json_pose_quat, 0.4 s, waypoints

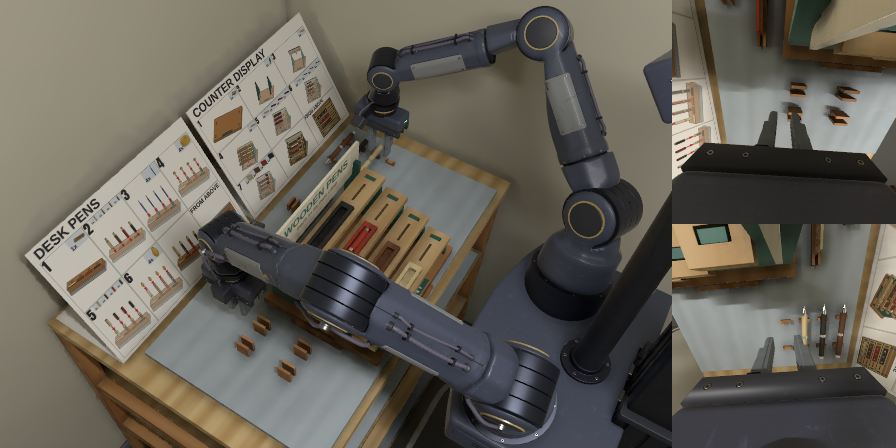R 553 -252 956, -1 1 -100, 100 0 -1, 28. L 574 247 944, 0 0 -100, -100 0 0, 18. Base. Camera 67 712 2058, 32 -52 -79, -84 -54 1
{"right": {"position": [0.553, -0.252, 0.956], "rotation": [0.004, -0.707, -0.707, 0.000], "gripper": 0.028}, "left": {"position": [0.574, 0.247, 0.944], "rotation": [0.001, 0.706, -0.708, 0.002], "gripper": 0.018}, "base": [0.000, 0.000, 0.000]}

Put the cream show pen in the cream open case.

{"right": {"position": [0.599, -0.289, 0.896], "rotation": [0.000, -0.707, -0.707, -0.001]}, "left": {"rotation": [0.000, 0.706, -0.708, 0.000]}}
